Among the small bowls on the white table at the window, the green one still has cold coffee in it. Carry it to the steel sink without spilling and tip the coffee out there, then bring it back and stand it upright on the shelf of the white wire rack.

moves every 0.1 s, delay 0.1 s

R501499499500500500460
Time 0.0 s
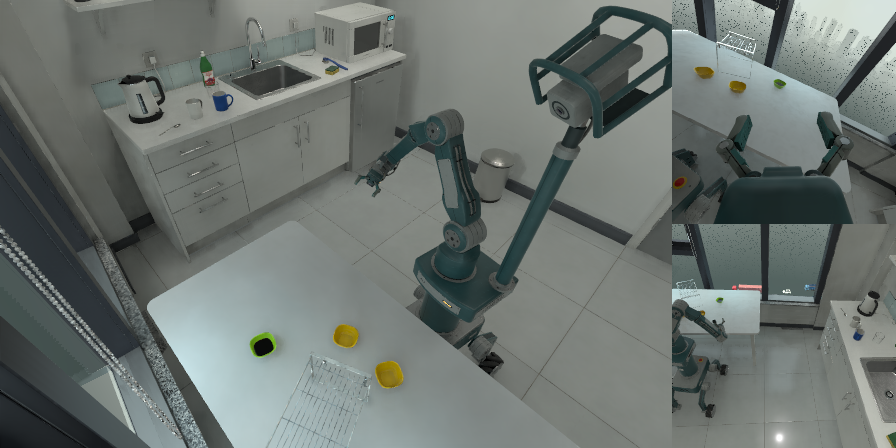C543 R527705520449507414419464545070

R498500496501499500460
R494501491504498499460
R487504482508497498467
R480508472512494497500
R473511463515492496500
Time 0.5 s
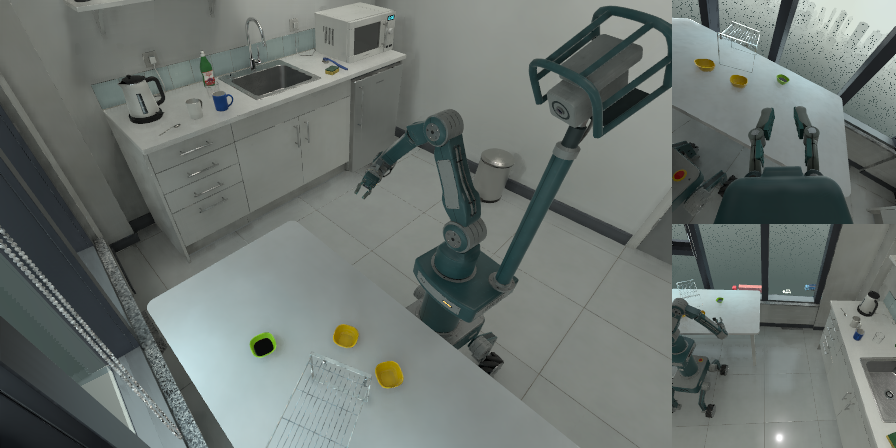C543 R523707514453516413416462539025

R468513457517490496500
R466514454518489497500
R466514454517490498500
R466514455515490499500
R466515454514490499500
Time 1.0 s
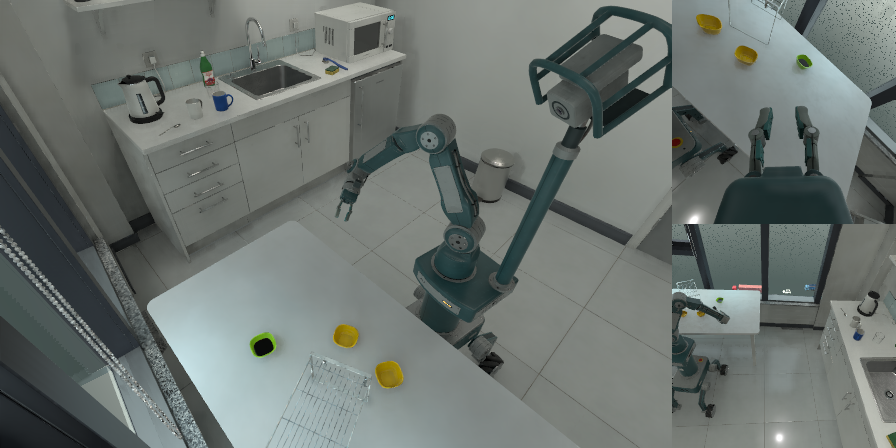C543 R504715491472545415409460509026

R466515454513490500500
R466515454511490501500
R466516454510491502500
R466517454510492502500
R467517455509492502500
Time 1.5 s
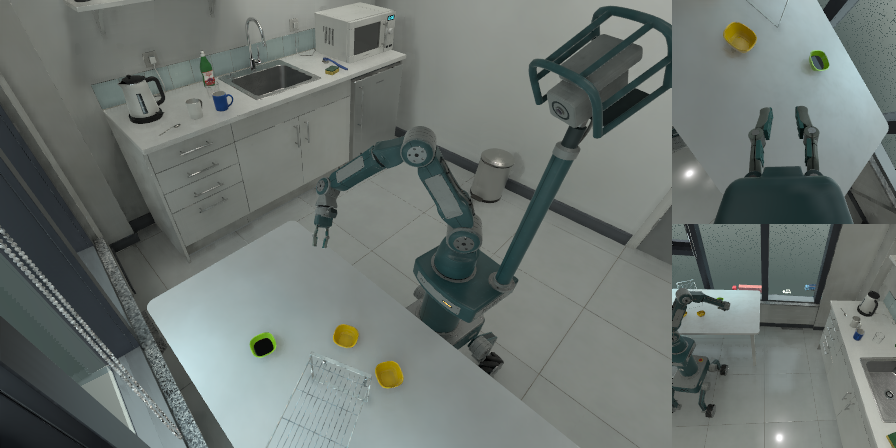C543 R485725465487563424410460482026

R467517455508492503500
R467518455507493503500
R468520456506493503500
R469522455506493504500
R469523455506494504500
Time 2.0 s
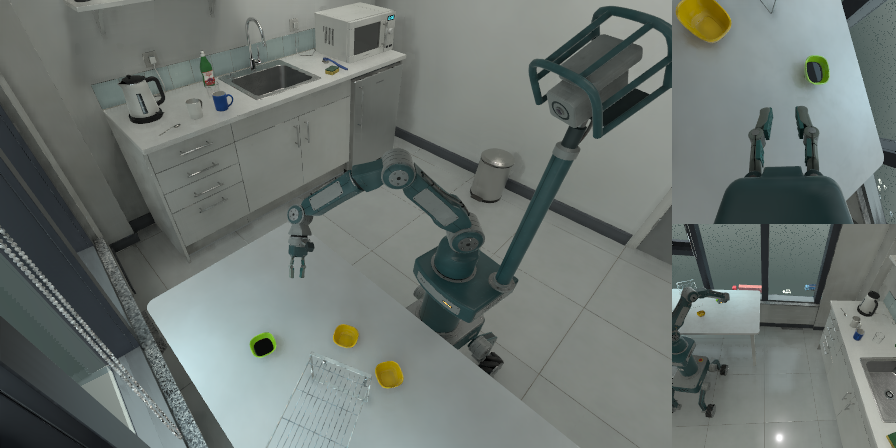C543 R466736440495573432416460463026

R470524456505494504500
R473526459505495504500
R478527465504496503500
R484526473503497503500
R491521483502498502500
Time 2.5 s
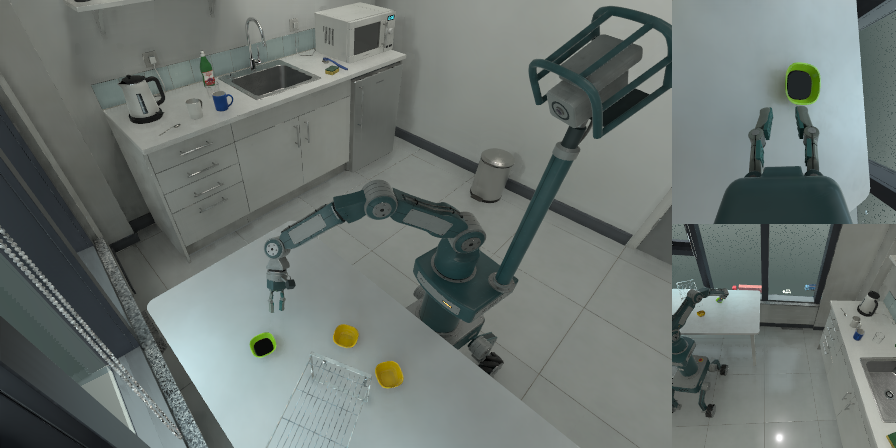C543 R451751418497579439423459450026

R496514490
R499507496500500501500
hold
hold
hold
hold
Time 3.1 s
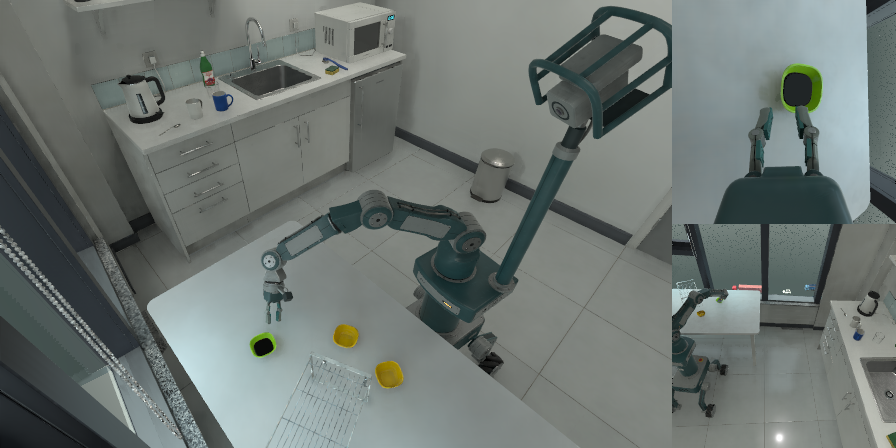C543 R449757414497580440425459449026

hold
R502497501
hold
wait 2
R501503497
R501509494500502500500
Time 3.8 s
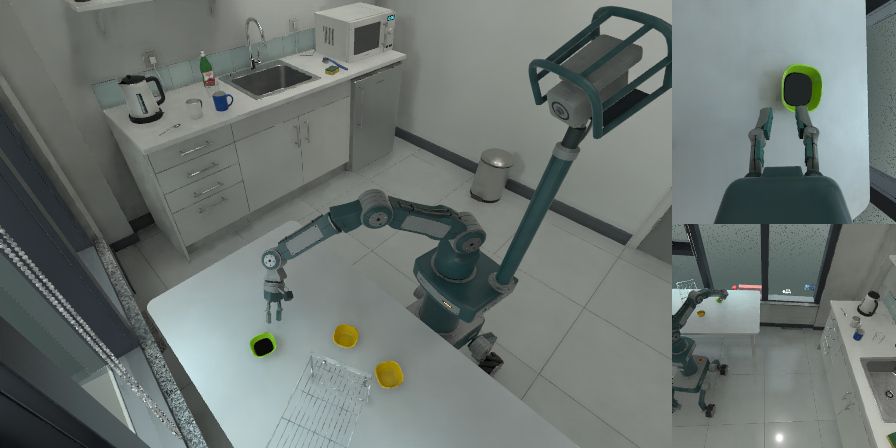C543 R450756414497580440425459449026

R501515490500504500500
R501518487500505500500
R500520486500506500500
R499519487500506500500
R499515488
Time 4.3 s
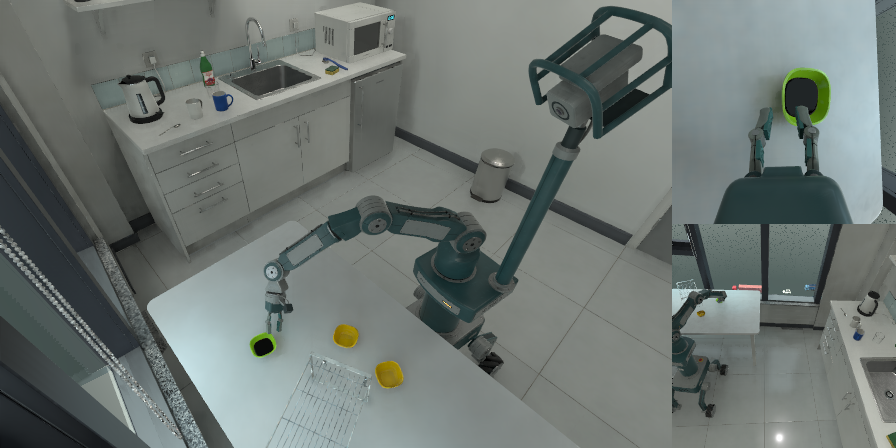C543 R449765409493580440421459454026

R499511490500501501500
R499507493500501501500
R501504496
R501500499
hold
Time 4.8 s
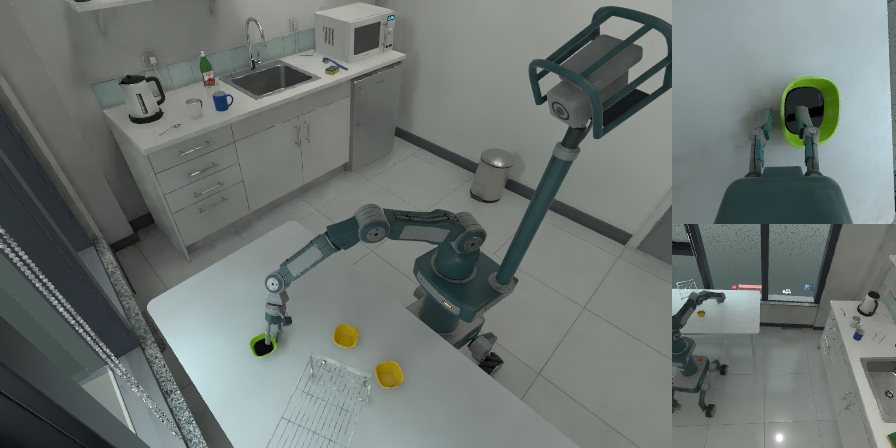C543 R449772404490580441420459457026

hold
R501498500500500500474
hold
hold
hold
hold
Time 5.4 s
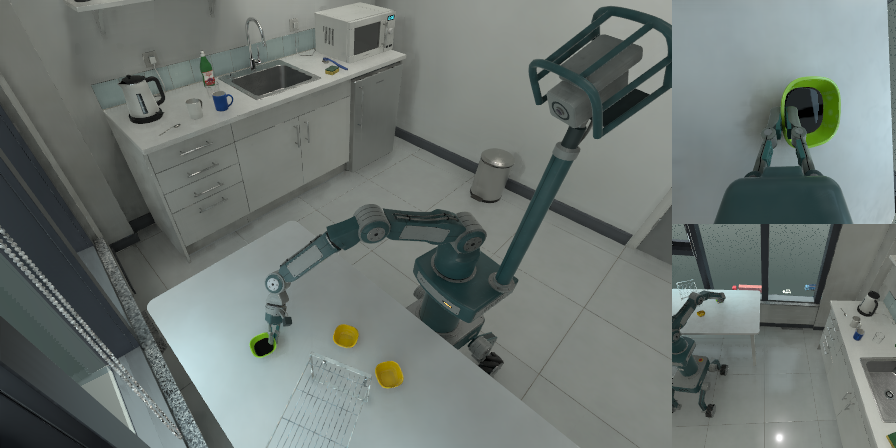C543 R449772404490580441420459457003

hold
R500496500
R500493500
R501486501500501500500
R503478501500503500500
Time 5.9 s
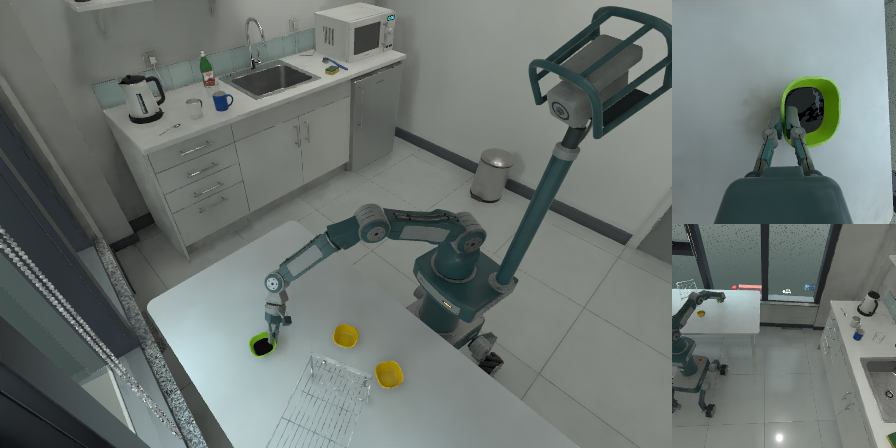C543 R449770403490580441419459457003

R505470501500505500500
R507462502500508500500
R510458503500511500500
R514458503500513500500
R518459504500513500500
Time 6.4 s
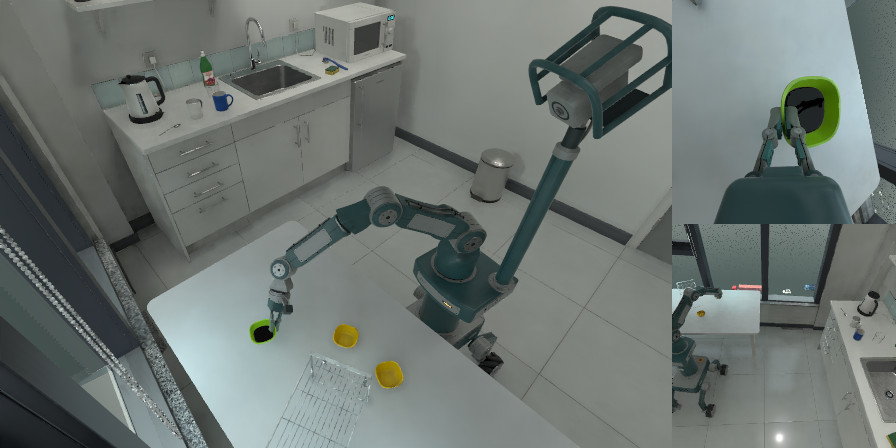C543 R452752404481580443414459470002

R521459505500512500500
R524462506500512500500
R527464507500513500500
R528467507500512500500
R529469507500512500500
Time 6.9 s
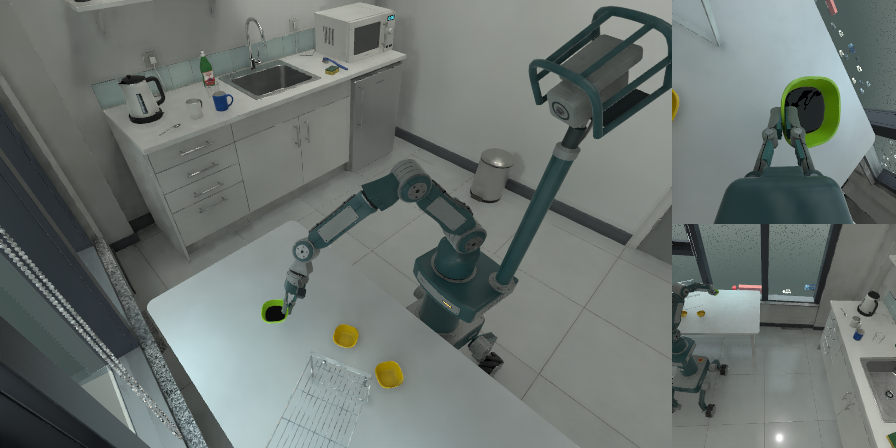C543 R465732408467580449409458492002

R527473507500511500500
R524478506500508500500
R518484504500505499500
R512489503500503499500
R506494502
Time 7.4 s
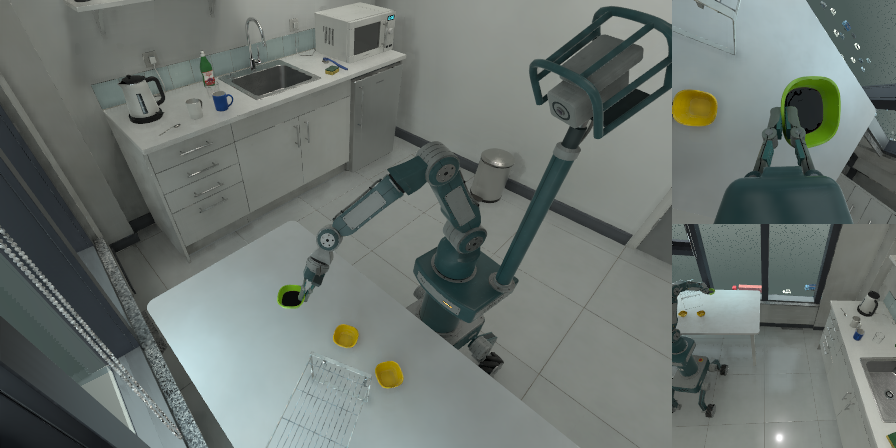C543 R478720410460580455409459507002

hold
hold
R501498501
R501498501500500501500
hold
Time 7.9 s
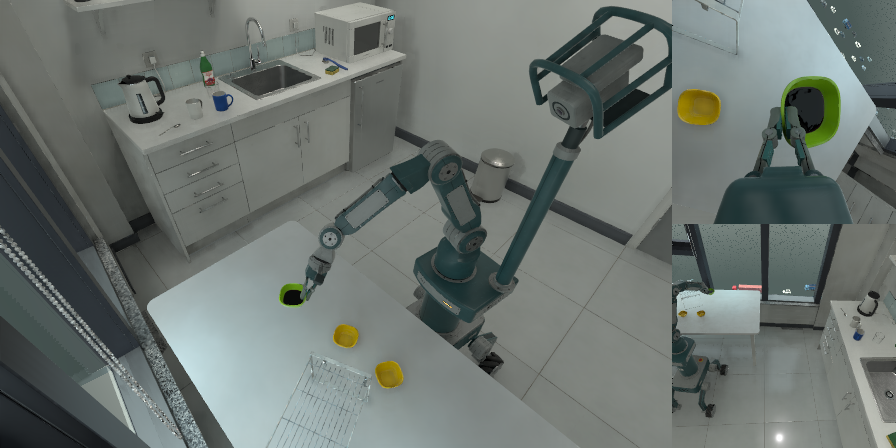C543 R478720411460580455409459507002

hold
hold
B500499499
B501494495
B501487489
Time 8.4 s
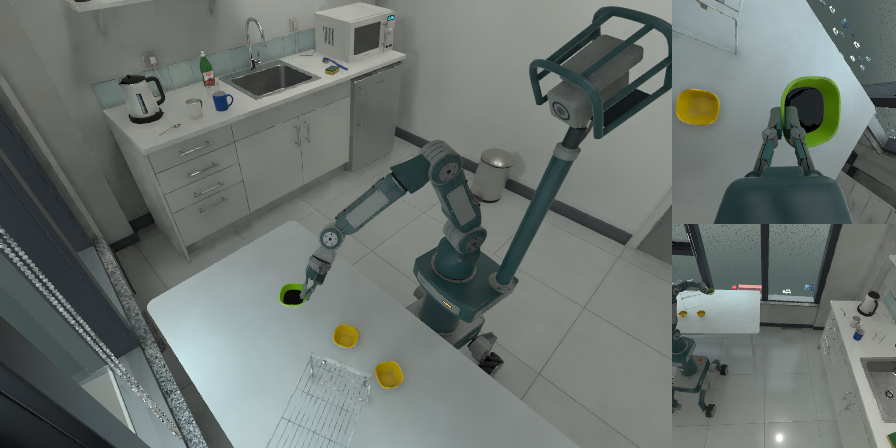C543 R478720411460580455409458508002

B502480483
B502473477
B503466471
B503460466
B504455462
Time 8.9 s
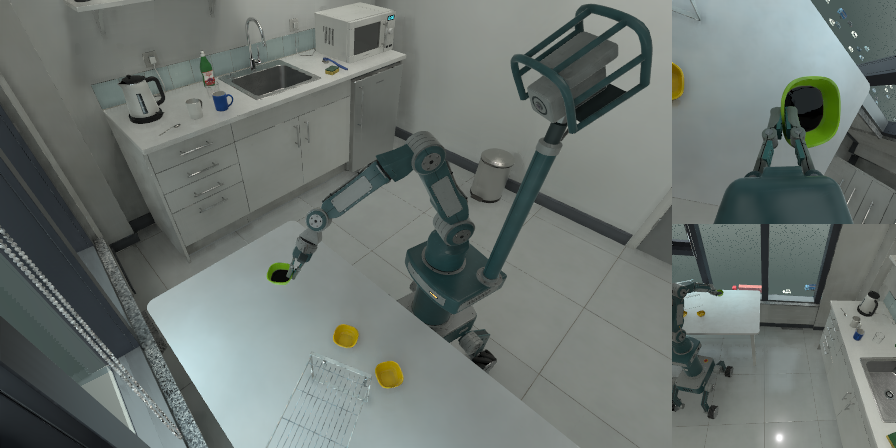C543 R464720434456580459410458515002

B504451456
B503446452
B503442449
B504438446
B504434442
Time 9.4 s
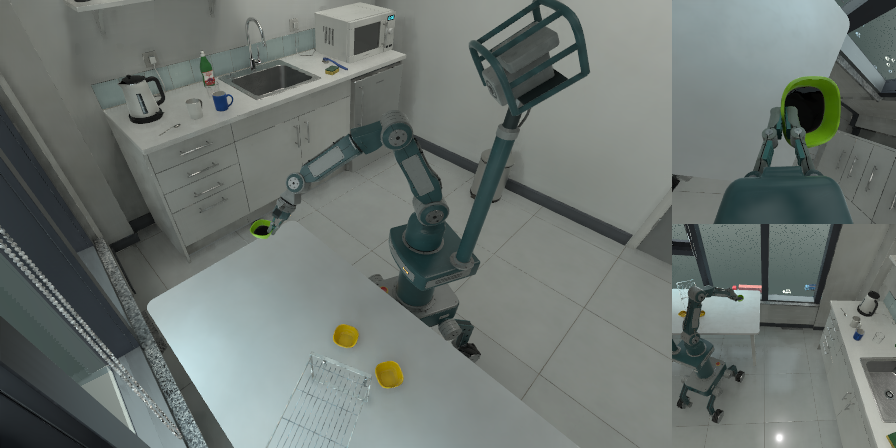C543 R442720486449580468415458531002

B504431440
B504430439
B504430439
B503430439
B503430438
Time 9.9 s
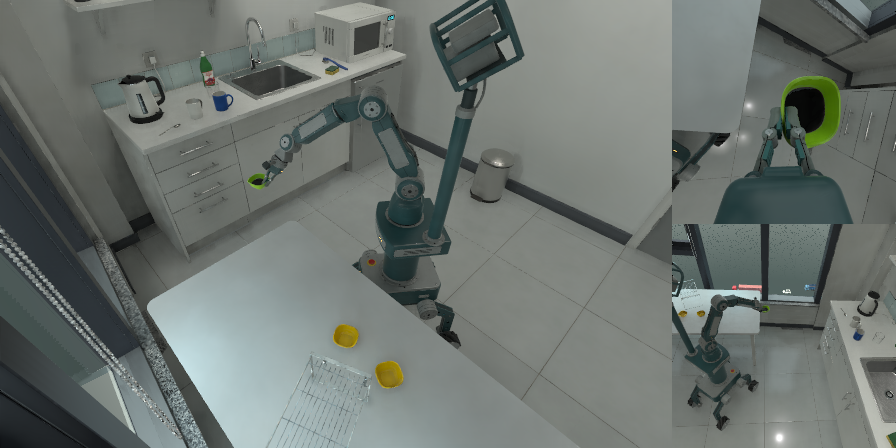C543 R428720559443580480424458550002

B504431440
B504433442
B504436444
B503439446
B503442449
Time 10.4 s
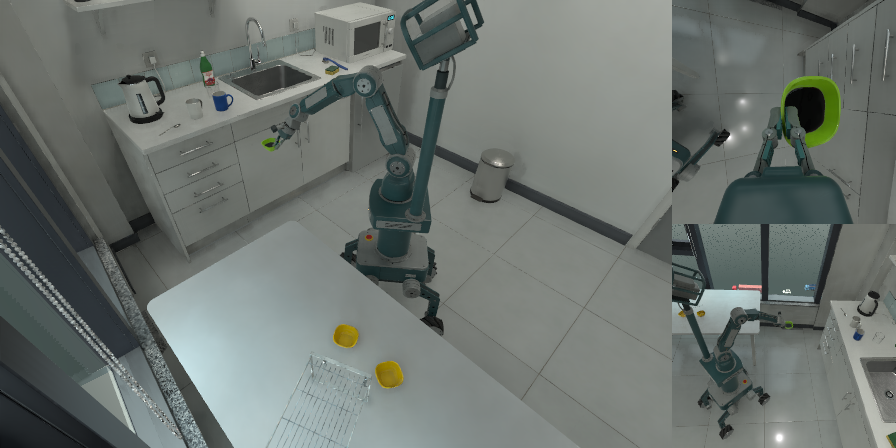C543 R430720630440580494437458566002

B504447454
B504452458
B503458463
B503464468
B503470473
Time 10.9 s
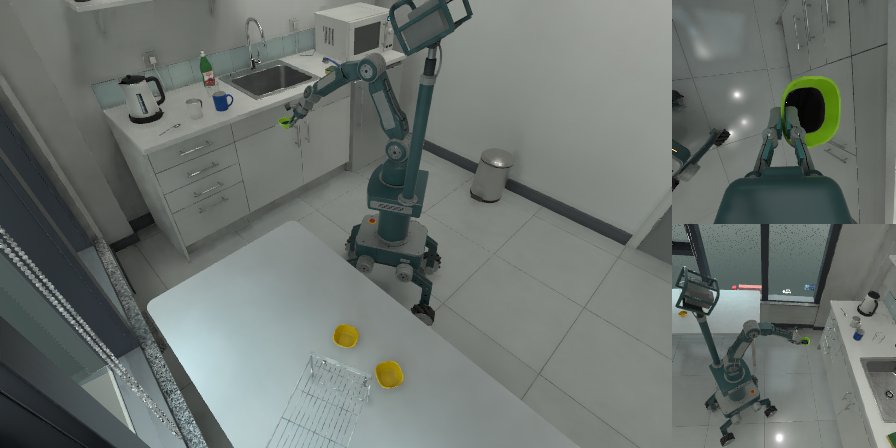C543 R442720681440580503449459575002

B502476478
B501483485
B501489491
hold
B505498498
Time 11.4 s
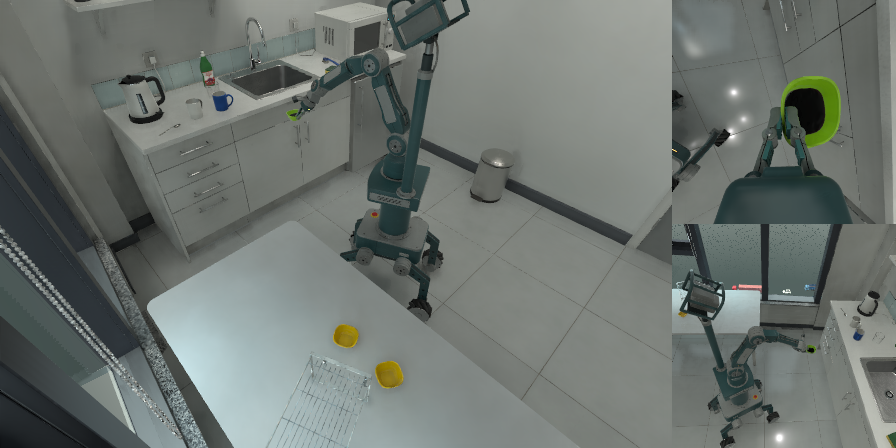C543 R449720699440580507454458578002

B512495495
B520489492
B527484489
B533481486
B539478482
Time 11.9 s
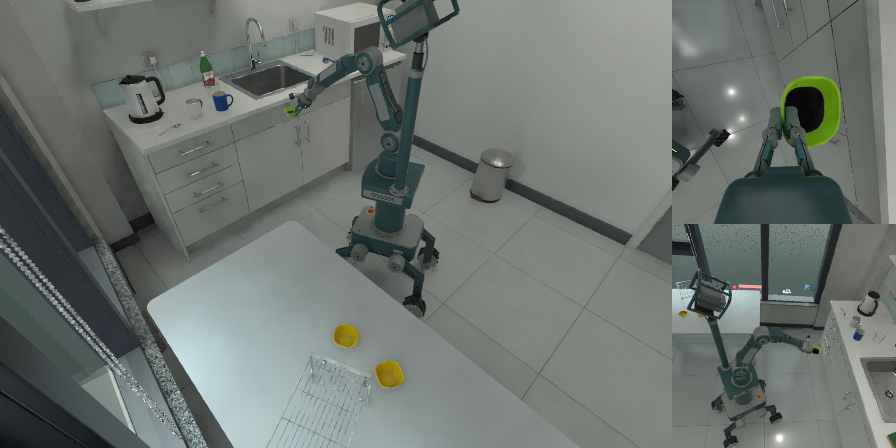C543 R444720710441580509456458580002

B545475480
B550473478
B553471477
B556469475
B559467474
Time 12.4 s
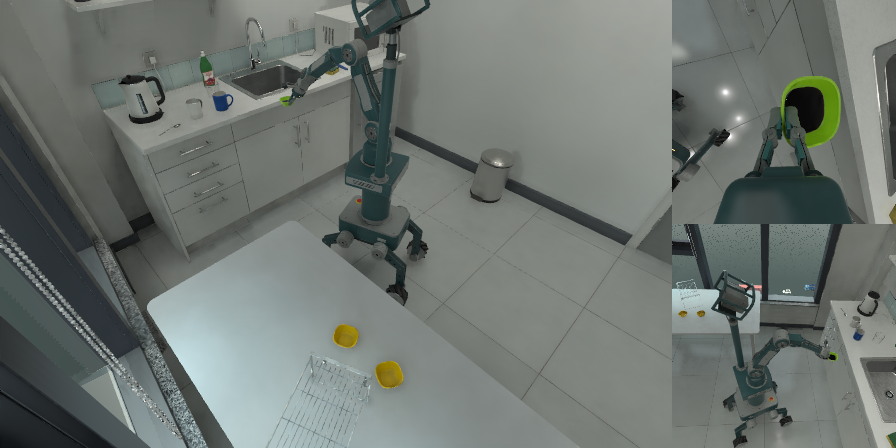C543 R432720746441580514463458583002

B560466473
B559466474
B559467474
B558468474
B554470476
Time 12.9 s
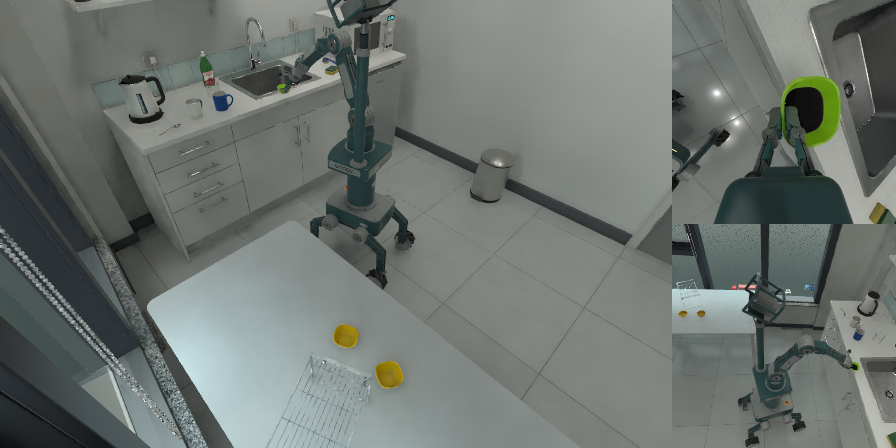C543 R422720790443580520472458586002

B551471477
B547474479
B542477481
B536481484
B529484487
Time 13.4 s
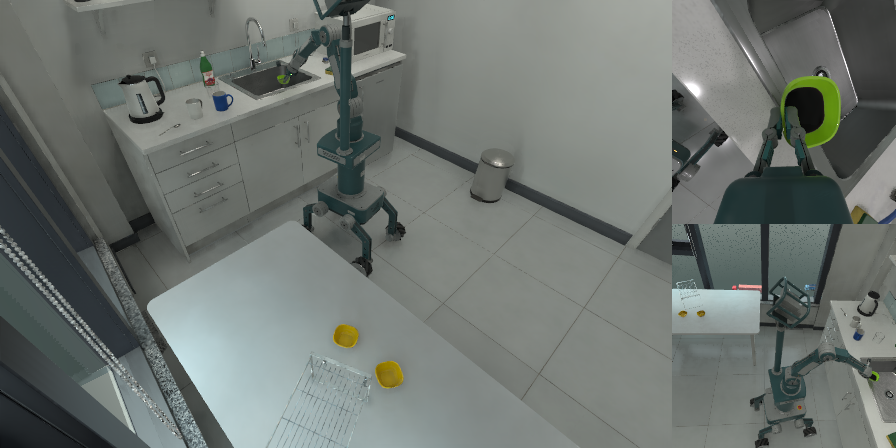C543 R417720826445580524479458588002

B522488490
B515492493
B508496497
hold
hold
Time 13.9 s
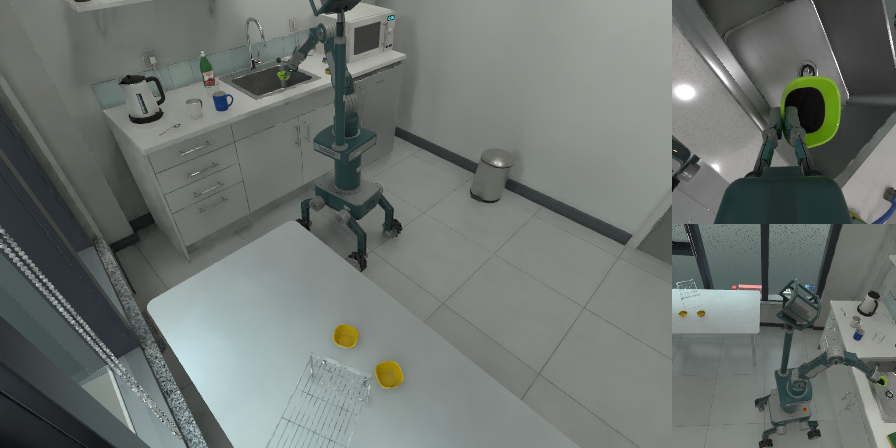C543 R416720838446580526481458589002

hold
hold
hold
hold
hold
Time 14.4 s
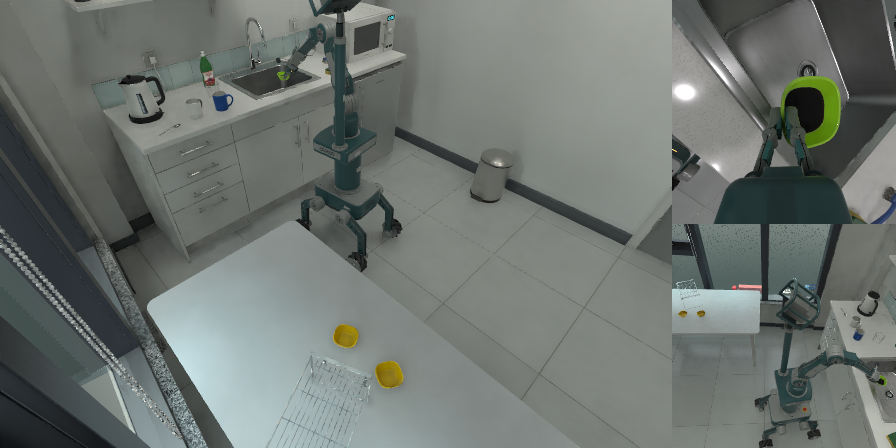C543 R416720838446580526481458589002

hold
R498498501500501500500
R495498502500503500500
R490499504500506500500
R486498506499508500500
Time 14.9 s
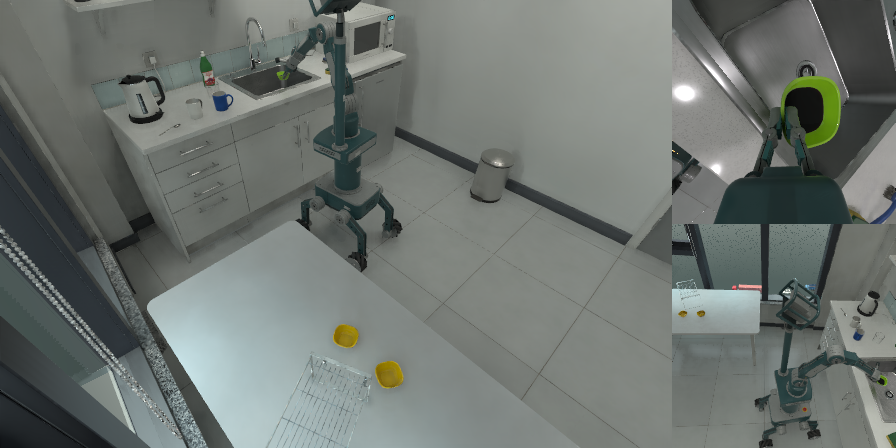C543 R414720839447580528484458590002

R484496508495509500500
R484493509490510500500
R485494509487511500500
R486496508486511500500
R487499507485510501500
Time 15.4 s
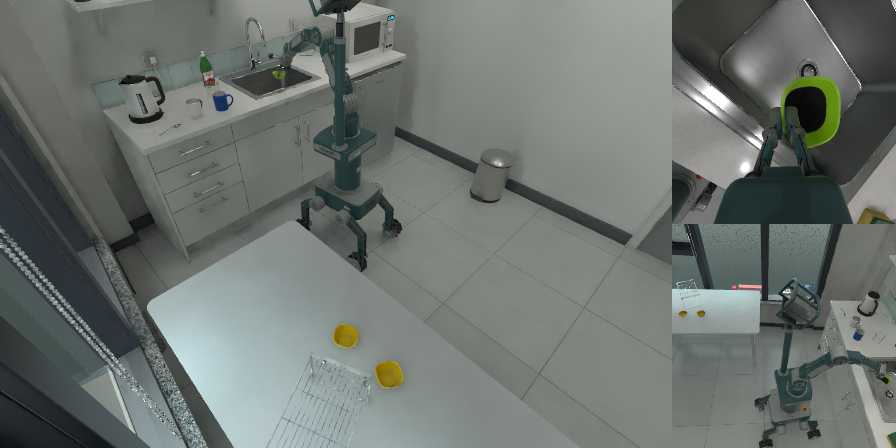C543 R405718844452585524502474597002

R489501507485510502500
R492503506485510502500
R495505505485510502500
R496506505486510503500
R496506505486510504500
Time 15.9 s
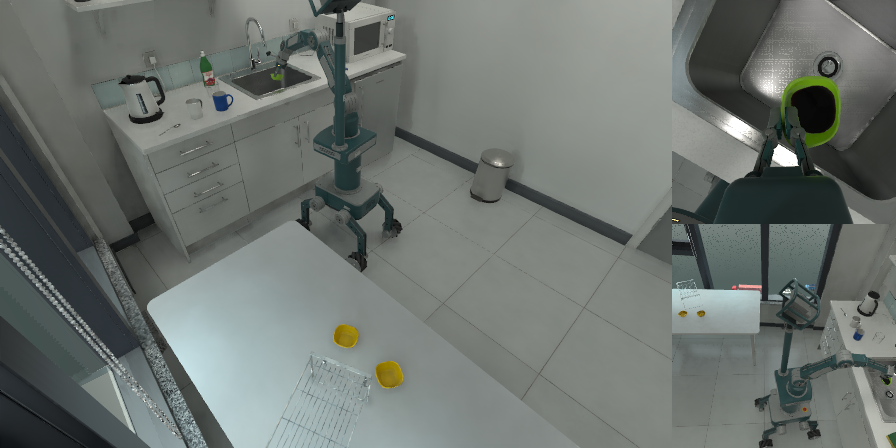C543 R400721847453588508521503598002

R496506506485510505500
R498506507486509505500
R499506508486509506500
R499504507486509506500
R500503508486509507500
